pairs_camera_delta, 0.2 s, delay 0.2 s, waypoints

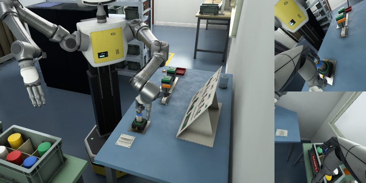R -462 26 1037, 4 85 53, 44 46 -77, 104, tips 9 -10 133, 25 112 135, 7 113 135, -11 113 131. L 41 119 1176, 3 85 53, 38 48 -79, 47, tips 12 -9 133, 15 -97 134, 7 -47 80, -11 -44 71. Base. Camera 841, -4 -85 -53

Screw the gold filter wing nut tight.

R: position x=+0 y=+1 z=+0 rotation rx=-0.1 ry=+0.0 rz=+0.0 | L: position x=-10 y=+16 z=-25 rotation rx=+0.3 ry=+0.2 rz=+0.0 grip=-3 thumb thumb_x=+0 thumb_y=+1 thumb_z=-1 index index_x=+2 index_y=+7 index_z=+0 middle middle_x=+0 middle_y=+0 middle_z=+0 ring ring_x=+0 ring_y=-1 ring_z=+0 | base forward=+0 left=+0 turn_left=+0.0
